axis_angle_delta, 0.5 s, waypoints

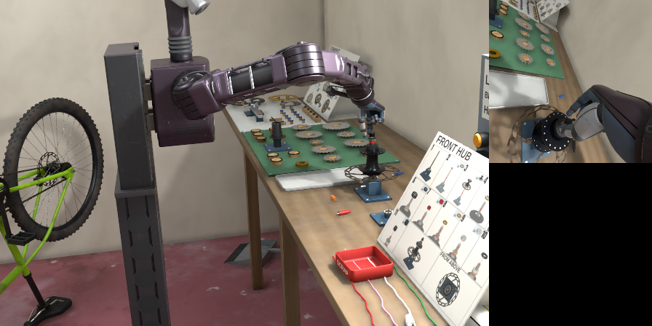R 552 -78 191, 0 0 -100, 71 71 0, 8, tips 12 26 105, 13 55 106, 5 37 63, -8 33 56, -18 33 50. Base. Camera -22 -1746 673, 12 94 -30, 99 -15 -6

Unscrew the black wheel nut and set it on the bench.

position: 2.9 -2.5 -0.1; rotation: -0.12 0.54 0.83 0.6; gripper: 1.3; thumb: 0.1 -0.4 0.0; index: 0.0 0.2 0.0; middle: -0.1 0.0 -0.1; ring: 0.0 0.0 0.0; little: 0.0 0.0 0.0
